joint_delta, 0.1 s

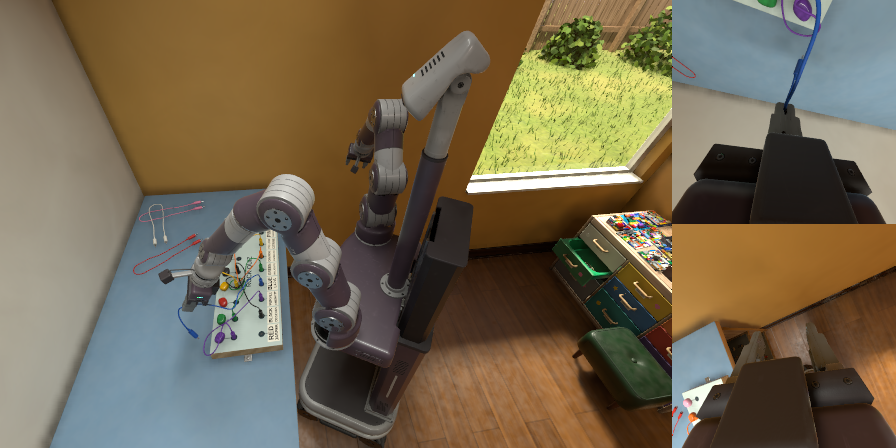R joints 62 -12 30 122 2 7 12, 234 -517 259, 26 -48 -84, -95 -28 -13, 60. L joints 7 20 -10 135 124 -17 81, 447 288 240, 40 29 -87, -58 81 0, 3. Torso joints 669. Base. Camera -55 606 1043, 22 -68 -70, -94 -35 5

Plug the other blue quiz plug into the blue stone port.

R500500500500499500501500 L483595497383537467496498 B500500500
